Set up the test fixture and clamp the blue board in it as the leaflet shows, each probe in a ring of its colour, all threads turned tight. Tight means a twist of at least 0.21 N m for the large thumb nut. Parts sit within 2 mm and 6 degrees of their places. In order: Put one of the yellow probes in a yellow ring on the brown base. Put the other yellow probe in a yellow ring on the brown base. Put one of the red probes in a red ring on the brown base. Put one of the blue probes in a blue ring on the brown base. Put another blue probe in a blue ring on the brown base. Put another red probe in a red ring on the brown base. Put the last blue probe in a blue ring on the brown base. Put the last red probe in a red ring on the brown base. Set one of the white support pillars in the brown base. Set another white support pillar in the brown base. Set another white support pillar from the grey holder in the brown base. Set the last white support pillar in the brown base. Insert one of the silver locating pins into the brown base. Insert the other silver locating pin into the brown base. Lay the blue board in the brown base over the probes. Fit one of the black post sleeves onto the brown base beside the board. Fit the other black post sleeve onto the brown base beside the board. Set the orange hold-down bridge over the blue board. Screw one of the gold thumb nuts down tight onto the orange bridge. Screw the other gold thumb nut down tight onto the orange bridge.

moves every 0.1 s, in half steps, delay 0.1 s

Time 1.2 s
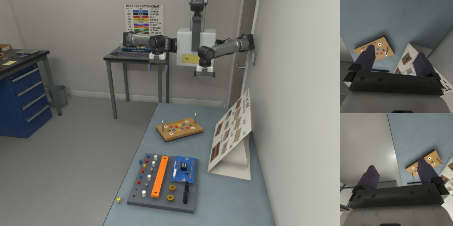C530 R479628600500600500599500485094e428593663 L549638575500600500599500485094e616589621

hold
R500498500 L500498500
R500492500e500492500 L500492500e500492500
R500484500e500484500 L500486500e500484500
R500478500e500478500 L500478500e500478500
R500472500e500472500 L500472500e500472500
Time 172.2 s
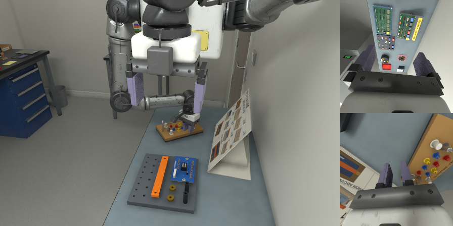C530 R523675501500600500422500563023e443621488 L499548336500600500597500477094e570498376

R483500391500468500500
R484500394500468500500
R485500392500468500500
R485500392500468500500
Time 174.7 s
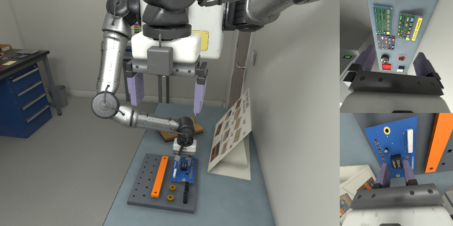C530 R515680448501600500401501515033e437608448 L499548336500600500597500477094e570498376

R500502500
R498508499499502502500
R498516499501502503500
R500522500
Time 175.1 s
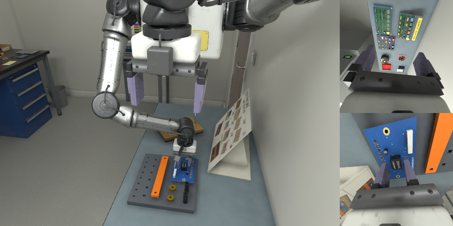C530 R515681448500600499401500516036e438608448 L499548336500600500597500477094e570498376

R500524500
R500522500
R500516500
R500510500
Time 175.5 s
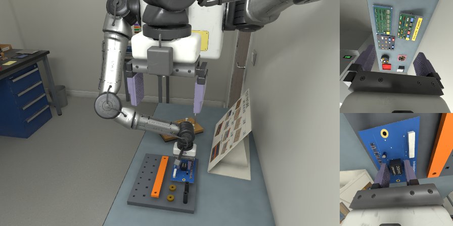C530 R515686448499600500401499516036e439609449 L499548336500600500597500477094e570498376

R500506500
R500504500
hold
hold
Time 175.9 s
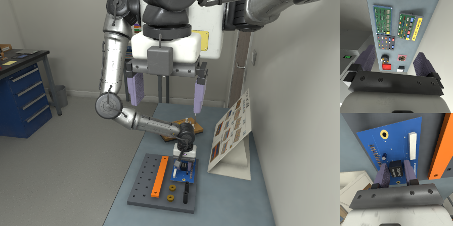C530 R515687447499600500401499516036e440610450 L499548336500600500597500477094e570498376

R500500500500500500481
hold
hold
hold
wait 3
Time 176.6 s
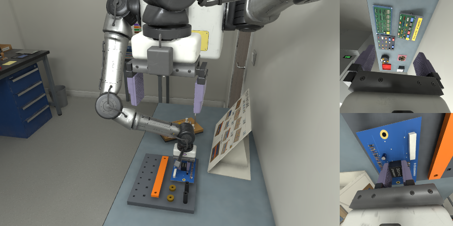C530 R515687448499600500401499516026e440610450 L499548336500600500597500477094e570498376

R500490500500502500500
R499476502500504500500
R498456508500508500490
R499442520500514500500
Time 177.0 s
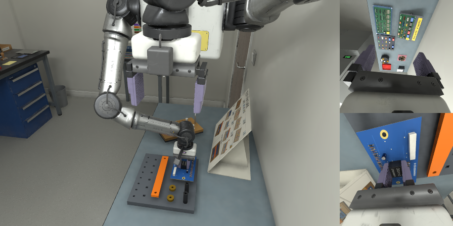C530 R515684448499600500402499518025e439609449 L499548336500600500597500477094e570498377

R499434545500520500500
R498436572500524500500
R497448591500528500500
R497464600500530500500
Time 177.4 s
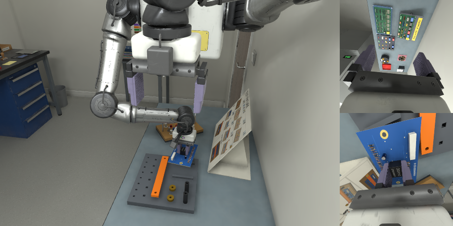C530 R515670459500600500405500533025e435610453 L499548336500600500597500477094e570498376

R498478606500532500500
R499486608500534500500
R497492607500534500500
R497496607500532500500
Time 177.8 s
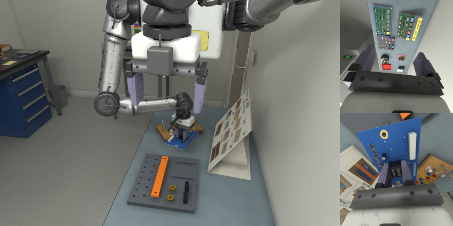C530 R514666478500600500414500552025e433616468 L499548336500600500597500477094e570498376

R496500609500532500500
R497500607500532500500
R496500606500532500500
R496500606500532500500
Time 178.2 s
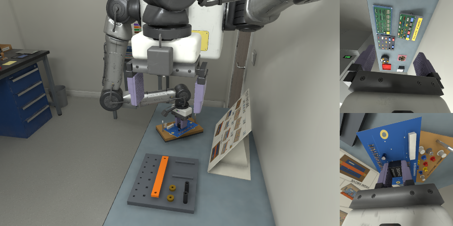C530 R513666504500600500431500573025e432619487 L499548336500600500597500477094e570498376

R497506607501530498500e502496582
R497512607501530498500e503494576
R499524588500526500500
R499534570500520500500
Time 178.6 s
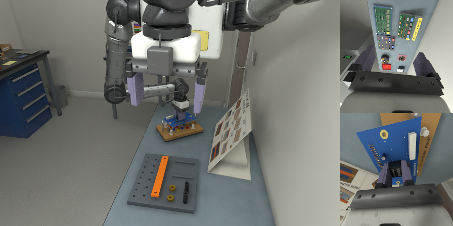C530 R512668526501600500449501586025e432618505 L499548336500600500597500477094e570498376

R498540542500514500500
R498538521500510500500
R499528506
R500518500
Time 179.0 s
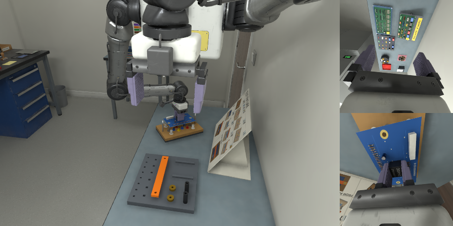C530 R512676534500600499458501591025e434617513 L499548336500600500597500477094e570498377

R500510500
R500506500
hold
hold
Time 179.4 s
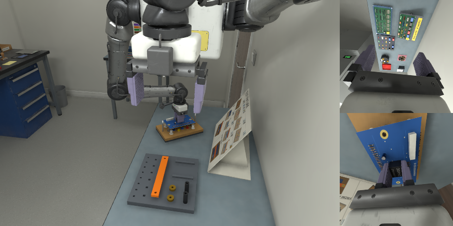C530 R512678534500600499458501591025e434617513 L499548336500600500597500477094e570498377

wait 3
R500502500500502500500
R501506498
R503508499
R503510499
R500510500
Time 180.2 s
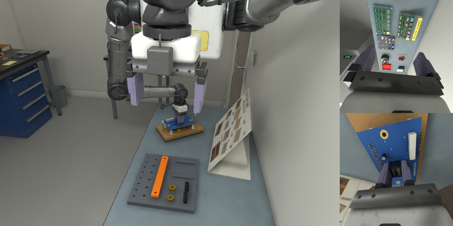C530 R512679534500600499459501591025e434617513 L499548336500600500597500477094e570498377

R500510500
R500510500
R500510500
R500508500
